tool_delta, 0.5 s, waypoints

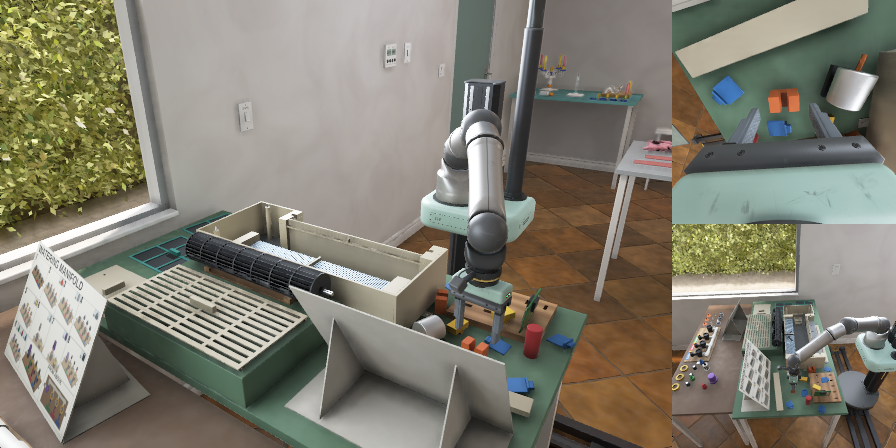R 281 618 854, 0 100 -1, -74 0 68, 71. Base. Camera 688, -1 40 92, 100 2 0

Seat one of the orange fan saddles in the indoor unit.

R500501544 B500500500
